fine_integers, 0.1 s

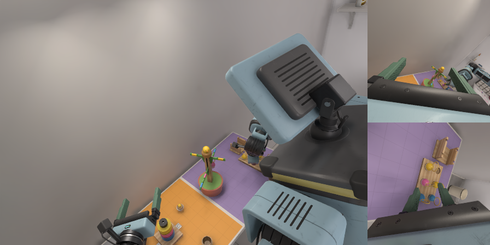R 411 -172 112, 32 -45 -84, 47 -69 55, 45. L 428 420 396, 70 -71 -7, -65 -68 34, 110. Base. Camera -15 535 951, 65 -49 -58, -68 -72 -16
41125,-17221,11200,24644,7614,2422,4504,42763,41963,39647,18292,-4160,14787,11000,0,0,0

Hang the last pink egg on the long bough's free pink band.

40953,-18446,9891,24819,6193,1902,4504,42759,41951,39670,18289,-4165,14791,11000,-12,-12,-1
